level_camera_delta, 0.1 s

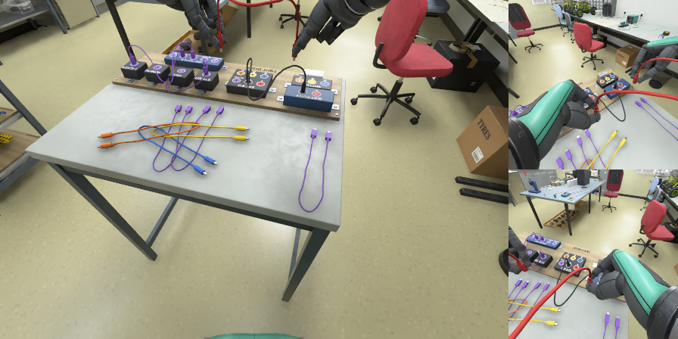R 91 198 498, -51 84 15, 27 -1 96, 0, tips 14 36 125, 16 58 126, 6 45 63, -10 43 56, -22 42 51. L -78 195 524, 47 84 -28, -52 1 -86, 0, tips 14 -37 125, 15 -59 127, 7 -45 64, -10 -43 57, -22 -42 51. Base. Head 0 40. Camera 401, 0 77 64, 100 0 0

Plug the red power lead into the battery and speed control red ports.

R500500500500500500499t502511497i501489497m500500500r500500500l500500500 L500500500500500500500t502490497i501510497m500501500r500500500l500500500 B528525461 E501500
